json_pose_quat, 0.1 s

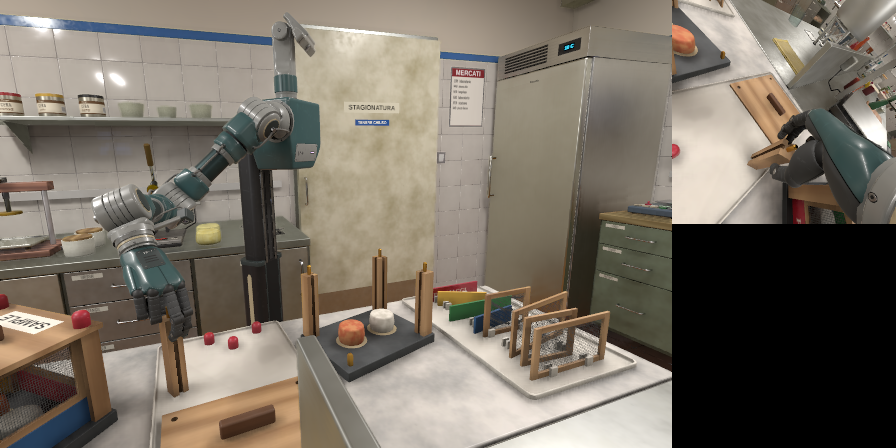R 218 -649 127, 0 0 -100, 96 -27 0, 39, tips 15 20 124, 24 74 126, 6 74 125, -10 40 66, -21 39 60. Base. Camera 717 -1018 406, -43 88 -19, 90 44 -2
{"arm": {"position": [0.218, -0.649, 0.127], "rotation": [0.001, -0.797, -0.604, 0.000], "gripper": 0.039, "thumb": [0.015, 0.020, 0.124], "index": [0.024, 0.074, 0.126], "middle": [0.006, 0.074, 0.125], "ring": [-0.010, 0.040, 0.066], "little": [-0.021, 0.039, 0.060]}, "base": [0.000, 0.000, 0.000]}

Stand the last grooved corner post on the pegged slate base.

{"arm": {"position": [0.218, -0.649, 0.128], "gripper": 0.032, "thumb": [0.015, 0.025, 0.124], "index": [0.024, 0.070, 0.125], "middle": [0.006, 0.070, 0.125], "little": [-0.021, 0.039, 0.059]}}
